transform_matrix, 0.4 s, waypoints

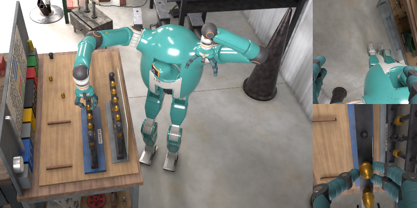R 583 -287 1136, -4 4 -100, -45 89 6, 18, tips 0 -17 144, 12 20 146, -12 16 145. L 276 208 1275, 0 0 -100, 0 -100 0, 126, tips 0 75 145, 12 -74 147, -12 -74 147. Base. Camera 1637 293 2446, -66 -15 -73, -28 96 6
right matrix: -0.893 -0.449 -0.043 0.583 -0.450 0.892 0.041 -0.287 0.020 0.055 -0.998 1.136; gripper: 0.018; thumb: 0.000 -0.017 0.144; index: 0.012 0.020 0.146; middle: -0.012 0.016 0.145
left matrix: 1.000 0.000 -0.001 0.276 0.000 -1.000 0.000 0.208 -0.001 0.000 -1.000 1.275; gripper: 0.126; thumb: 0.000 0.075 0.145; index: 0.012 -0.074 0.147; middle: -0.012 -0.074 0.147
base: 0.000 0.000 0.000

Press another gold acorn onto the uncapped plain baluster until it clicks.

right matrix: -0.893 -0.449 -0.043 0.582 -0.450 0.892 0.040 -0.288 0.021 0.056 -0.998 1.161; gripper: 0.055; thumb: 0.000 -0.036 0.145; index: 0.012 0.036 0.147; middle: -0.012 0.035 0.146
left matrix: 1.000 0.000 -0.001 0.276 0.000 -1.000 -0.001 0.208 -0.001 0.001 -1.000 1.275
